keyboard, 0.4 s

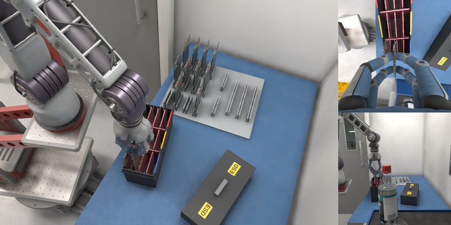R -97 693 337, -2 100 1, 96 2 -30, 0, tips 18 -8 146, 18 8 146, -18 8 146, -18 -8 146. Base. Camera 916, 0 84 54, 100 0 0

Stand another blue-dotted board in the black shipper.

> f59 j1 x1
